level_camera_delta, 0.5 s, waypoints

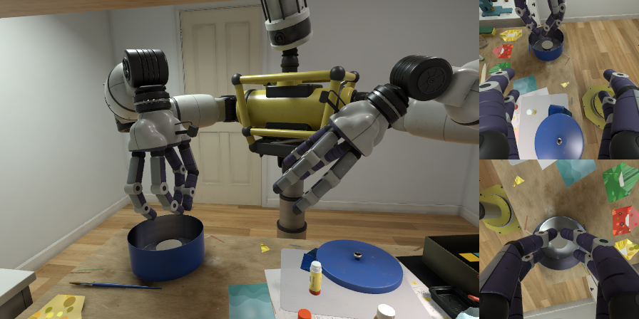R -176 267 631, 13 99 -6, -43 0 -90, 5, tips 29 -16 235, 29 15 234, -29 49 235, -29 -49 235. L 134 204 630, -70 69 18, 26 0 97, 202, tips 30 117 234, 29 -117 235, -29 -117 235, -29 117 235. Camera 430, 0 24 97, 100 2 0

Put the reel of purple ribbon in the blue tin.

R442470527489500476633t500429500i500571500m500538500r500462500 L500500500500500500499i500500500m500500500r500499500
